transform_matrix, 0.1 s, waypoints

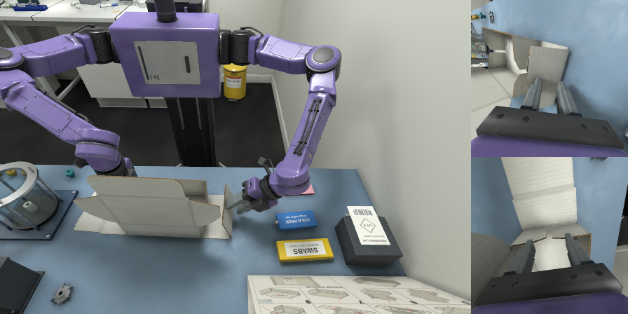R 517 -85 88, 0 0 -100, -100 4 0, 60. L 529 225 56, -2 -67 -74, 3 74 -67, 31. Base. Camera 883 212 655, -68 2 -73, 1 100 2
right matrix: -0.035 -0.999 0.001 0.517 -0.999 0.035 0.002 -0.085 -0.002 -0.001 -1.000 0.088; gripper: 0.060
left matrix: -0.999 0.028 -0.021 0.529 0.035 0.740 -0.672 0.225 -0.003 -0.673 -0.740 0.056; gripper: 0.031
base: 0.000 0.000 0.000

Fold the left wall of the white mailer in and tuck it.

right matrix: -0.018 -1.000 -0.003 0.518 -1.000 0.018 0.001 -0.086 -0.001 0.003 -1.000 0.081; gripper: 0.059
left matrix: -0.999 0.028 -0.020 0.530 0.034 0.739 -0.673 0.227 -0.004 -0.674 -0.739 0.049; gripper: 0.076
base: 0.000 0.000 0.001
